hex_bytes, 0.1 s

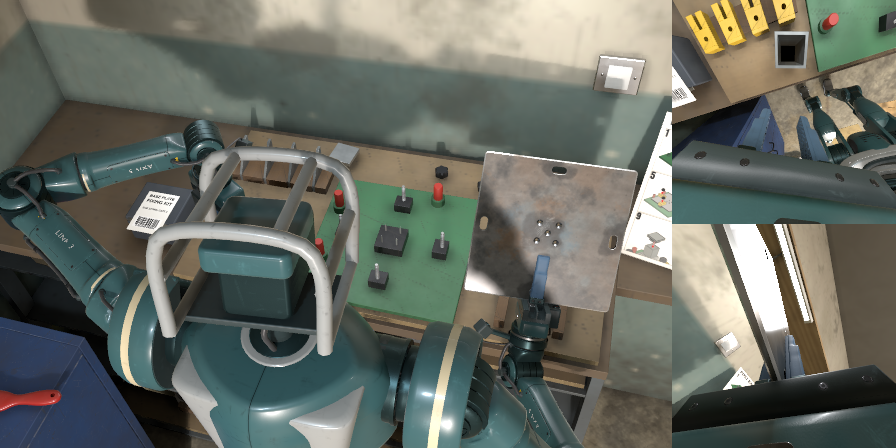R 261 1063 802, 18 -80 57, -11 -59 -80, 6. L -301 1059 928, 0 100 -1, 67 0 -75, 38. Base. Camera 1280, -7 76 65, 100 9 0

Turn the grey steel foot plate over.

8008008007FE7F9A7AFFF800800800800800800A6E800800800
